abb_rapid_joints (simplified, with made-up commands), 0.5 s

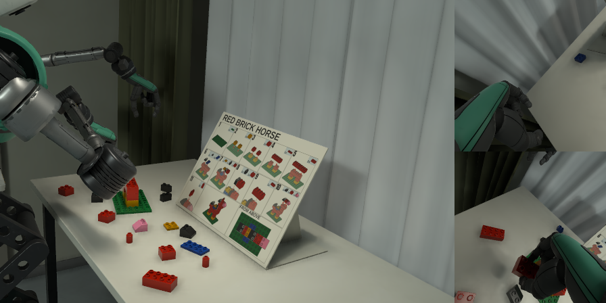R joints 55 7 -79 117 12 -103 74, 346 127 103, 1 3 -100, 98 22 1, 15, tips 15 26 124, 15 66 125, 6 44 64, -10 41 57, -22 41 52. L joints 63 70 -49 109 67 -67 25, 545 299 203, -1 0 -100, -98 18 1, 29, tips 15 -17 124, 15 -77 125, 6 -44 74, -10 -40 66, -21 -39 59. Torso joints 219. Camera -11 -1219 537, 48 83 -27, 87 -49 6
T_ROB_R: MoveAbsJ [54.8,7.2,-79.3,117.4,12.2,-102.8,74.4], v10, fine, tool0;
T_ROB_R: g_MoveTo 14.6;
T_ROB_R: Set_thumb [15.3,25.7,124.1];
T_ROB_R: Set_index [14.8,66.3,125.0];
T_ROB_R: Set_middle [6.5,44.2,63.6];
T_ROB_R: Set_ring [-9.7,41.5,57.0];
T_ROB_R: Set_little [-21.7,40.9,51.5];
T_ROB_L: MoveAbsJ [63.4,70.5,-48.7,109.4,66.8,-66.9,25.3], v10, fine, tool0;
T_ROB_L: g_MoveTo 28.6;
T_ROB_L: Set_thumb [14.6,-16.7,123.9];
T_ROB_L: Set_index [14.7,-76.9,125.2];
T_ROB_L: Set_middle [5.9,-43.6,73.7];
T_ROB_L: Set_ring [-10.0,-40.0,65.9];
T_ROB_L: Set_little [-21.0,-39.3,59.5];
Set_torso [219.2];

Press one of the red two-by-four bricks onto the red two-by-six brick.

T_ROB_R: MoveAbsJ [53.9,14.8,-71.8,120.8,10.8,-114.4,85.1], v300, fine, tool0;
T_ROB_R: g_MoveTo 0.2;
T_ROB_R: Set_thumb [17.2,47.1,117.3];
T_ROB_R: Set_index [18.2,45.7,118.1];
T_ROB_R: Set_middle [6.5,45.0,62.9];
T_ROB_R: Set_ring [-9.8,42.2,55.8];
T_ROB_R: Set_little [-21.4,40.9,51.4];
T_ROB_L: MoveAbsJ [63.3,70.5,-48.7,109.4,66.8,-66.9,25.3], v10, fine, tool0;
T_ROB_L: g_MoveTo 28.2;
T_ROB_L: Set_thumb [14.7,-16.3,123.9];
T_ROB_L: Set_index [14.7,-76.7,125.2];
T_ROB_L: Set_middle [5.8,-43.7,73.9];
T_ROB_L: Set_ring [-10.1,-39.9,65.8];
T_ROB_L: Set_little [-21.5,-39.4,59.0];
